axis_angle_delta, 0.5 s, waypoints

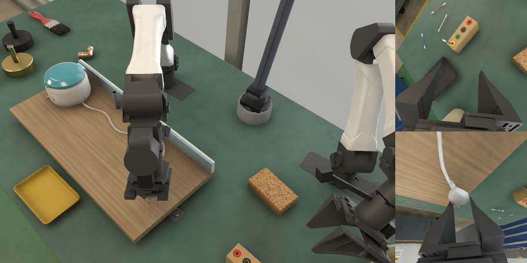R 428 -2 46, 29 21 -93, -60 80 -1, 34. L 312 323 76, 59 -27 -76, -79 -41 -46, 75. Camera 698 335 734, -52 -41 -75, -62 78 0

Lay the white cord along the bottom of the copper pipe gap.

right position: 3.9 -3.1 -1.9; rotation: -0.21 -0.20 -0.96 3.2; gripper: 2.4
left position: 0.0 0.0 0.0
